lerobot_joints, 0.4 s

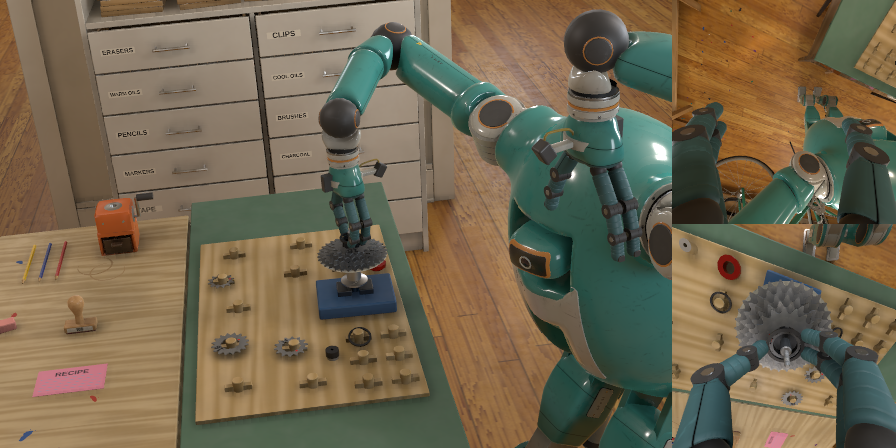R joints 83 107 -59 133 106 -81 -43, 340 -331 162, 0 3 -100, -2 100 3, 35, tips 0 -26 145, 12 27 146, -12 26 146. L joints 28 137 28 96 -36 112 -56, 302 320 470, 0 0 -100, 0 -100 0, 126, tips 0 75 145, 12 -74 147, -12 -74 147. Torso joints 437. Base. Camera 1024 1226 1092, -34 -81 -47, -90 42 -7
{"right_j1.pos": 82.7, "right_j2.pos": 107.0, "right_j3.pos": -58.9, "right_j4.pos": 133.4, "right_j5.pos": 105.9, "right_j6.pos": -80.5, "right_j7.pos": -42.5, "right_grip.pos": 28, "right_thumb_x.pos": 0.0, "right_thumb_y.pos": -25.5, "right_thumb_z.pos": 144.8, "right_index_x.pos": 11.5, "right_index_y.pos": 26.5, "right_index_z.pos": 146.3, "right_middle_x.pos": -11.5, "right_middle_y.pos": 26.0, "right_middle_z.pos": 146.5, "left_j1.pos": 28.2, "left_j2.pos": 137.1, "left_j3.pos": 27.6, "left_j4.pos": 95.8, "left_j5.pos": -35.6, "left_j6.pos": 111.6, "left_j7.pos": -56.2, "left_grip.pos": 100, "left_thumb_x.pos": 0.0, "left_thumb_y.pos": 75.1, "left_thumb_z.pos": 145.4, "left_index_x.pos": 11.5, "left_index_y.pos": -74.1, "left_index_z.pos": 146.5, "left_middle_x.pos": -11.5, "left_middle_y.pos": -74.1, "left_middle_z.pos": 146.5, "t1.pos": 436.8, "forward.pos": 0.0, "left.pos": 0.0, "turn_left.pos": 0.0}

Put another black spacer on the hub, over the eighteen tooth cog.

{"right_j1.pos": 82.6, "right_j2.pos": 107.0, "right_j3.pos": -58.9, "right_j4.pos": 133.8, "right_j5.pos": 105.8, "right_j6.pos": -80.4, "right_j7.pos": -42.2, "right_grip.pos": 16, "right_thumb_x.pos": 0.0, "right_thumb_y.pos": -20.6, "right_thumb_z.pos": 143.7, "right_index_x.pos": 11.5, "right_index_y.pos": 22.4, "right_index_z.pos": 145.4, "right_middle_x.pos": -11.5, "right_middle_y.pos": 21.5, "right_middle_z.pos": 145.7, "left_j1.pos": 28.2, "left_j2.pos": 137.1, "left_j3.pos": 27.6, "left_j4.pos": 95.8, "left_j5.pos": -35.6, "left_j6.pos": 111.6, "left_j7.pos": -56.2, "left_grip.pos": 100, "left_thumb_x.pos": 0.0, "left_thumb_y.pos": 75.1, "left_thumb_z.pos": 145.4, "left_index_x.pos": 11.5, "left_index_y.pos": -74.1, "left_index_z.pos": 146.5, "left_middle_x.pos": -11.5, "left_middle_y.pos": -74.1, "left_middle_z.pos": 146.5, "t1.pos": 436.8, "forward.pos": 0.0, "left.pos": -0.2, "turn_left.pos": 0.0}
